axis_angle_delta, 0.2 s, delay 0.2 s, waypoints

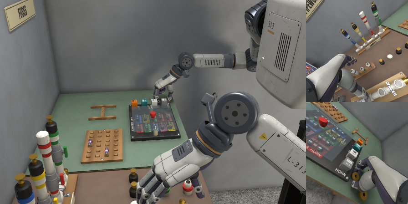R 370 -484 17, 0 0 -100, 100 0 0, 23, tips 15 27 125, 24 65 126, 6 65 126, -10 40 66, -22 39 60. L 471 298 203, 0 1 -100, -100 0 0, 96, tips 15 12 123, 21 -106 124, 4 -106 125, -13 -107 122, -28 -104 102. Base. Camera 557 707 629, -10 -88 -46, -99 11 0

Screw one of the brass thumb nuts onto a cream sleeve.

right position: 0.0 0.0 0.0; gripper: 0.6; thumb: 0.1 1.5 -0.5; index: -0.1 -0.6 -0.2; middle: 0.0 -0.5 -0.3; ring: 0.0 0.0 -0.3; little: 0.1 0.0 -0.3
left position: 0.0 -0.1 0.0; rotation: -1.00 0.04 0.07 0.5
base: 0.0 0.0 0.0
